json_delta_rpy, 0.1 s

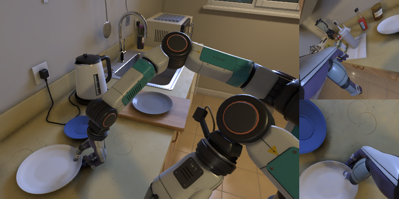R 640 -393 932, 77 -13 -62, -61 11 -79, 16, tips 15 31 122, 23 62 122, 7 62 122, -8 31 78, -18 32 70. L 517 -42 1122, 0 0 -100, -100 0 0, 93, tips 15 10 122, 21 -103 119, 4 -105 123, -13 -106 119, -28 -102 98. Camera 655 115 1500, -39 -74 -55, -90 44 5

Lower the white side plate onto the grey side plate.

{"right": {"position": {"x": 5.4, "y": -0.3, "z": -0.4}, "grip": 0.11}}
